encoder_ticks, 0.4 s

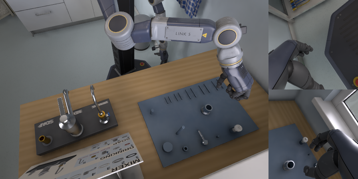R joints 8 81 -71 50 54 -65 27, 695 -26 1013, -1 -1 -100, 97 25 -1, 45, tips 15 17 124, 24 77 125, 6 77 125, -10 40 66, -21 39 60. L joints -12 -19 14 37 23 -12 -24, 83 240 435, -49 0 -87, -87 0 49, 96, tips 15 12 123, 21 -106 124, 4 -106 125, -13 -107 122, -28 -104 102. Torso joints 605. Base. Camera 733 -467 1505, -42 28 -86, 57 82 0
2140,2967,1244,2620,2665,1304,2355,45,15,17,124,24,77,125,6,77,125,-10,40,66,-21,39,60,1914,1834,2212,2473,2315,1911,1772,96,15,12,123,21,-106,124,4,-106,125,-13,-107,122,-28,-104,102,605,0,0,2048

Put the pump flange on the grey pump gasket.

2138,2878,1203,2591,2622,1410,2368,45,15,17,124,24,77,125,6,77,125,-10,40,66,-21,40,60,1916,1832,2211,2477,2313,1909,1773,96,15,12,123,21,-106,124,4,-106,125,-13,-107,122,-28,-104,102,604,0,0,2048
